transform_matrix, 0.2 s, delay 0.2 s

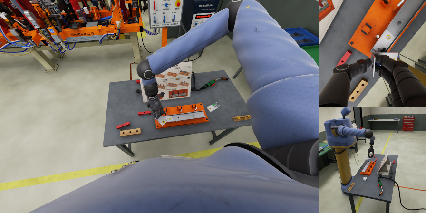R 509 -45 124, -10 -9 -99, -83 -54 13, 0, tips 0 -13 175, 15 7 177, -15 7 177. Base. Head -8 58. Camera 126 -14 841, 52 -7 -85, -14 -99 0
matrix: 0.545 -0.833 -0.099 0.509 -0.838 -0.537 -0.092 -0.045 0.024 0.134 -0.991 0.124; gripper: 0.000; thumb: 0.000 -0.013 0.175; index: 0.015 0.007 0.177; middle: -0.015 0.007 0.177
base: 0.000 0.000 0.000
head: -0.139 1.013

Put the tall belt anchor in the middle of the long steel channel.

matrix: 0.929 -0.367 -0.041 0.499 -0.367 -0.908 -0.201 -0.135 0.036 0.202 -0.979 0.150; thumb: 0.000 0.003 0.168; index: 0.015 -0.006 0.171; middle: -0.015 -0.006 0.171
